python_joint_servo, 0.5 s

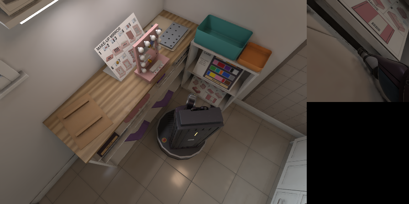R joints -1 40 -45 50 112 46 -27, 352 -470 -40, 40 -33 -85, 66 -54 52, 25, tips 47 87 63, 23 121 81, 3 128 85, -15 122 82, -33 101 74. Torso joints 31. Base. Camera -403 258 1817, 43 0 -90, -7 -100 -4
arm.servo_j([-0.022, 0.700, -0.778, 0.873, 1.947, 0.803, -0.479])
arm.gripper.move(0.025)
arm.move_thumb(0.047, 0.087, 0.063)
arm.move_index(0.023, 0.121, 0.081)
arm.move_middle(0.003, 0.128, 0.085)
arm.move_ring(-0.015, 0.122, 0.082)
arm.move_little(-0.033, 0.101, 0.074)
torso.move(0.031)
base.move(0.000, 0.000, 0.000)

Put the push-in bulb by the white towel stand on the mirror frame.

arm.servo_j([0.000, 0.662, -0.772, 0.847, 1.938, 0.834, -0.495])
arm.move_thumb(0.047, 0.087, 0.062)
arm.move_ring(-0.014, 0.121, 0.083)
arm.move_little(-0.034, 0.104, 0.070)
